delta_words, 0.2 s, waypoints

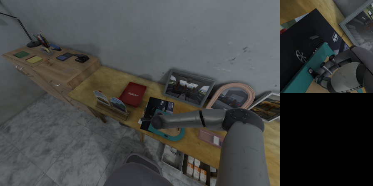R 121 642 272, 0 100 0, 43 0 90, 0, tips 13 33 103, 19 44 104, 6 44 104, -8 34 53. Base. Head 25 51. Camera 674, 0 78 62, 100 0 0

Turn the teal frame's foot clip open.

R down 4 tipaway 1 cw 1t502516493i498492497m498492496r500500498 B500500500
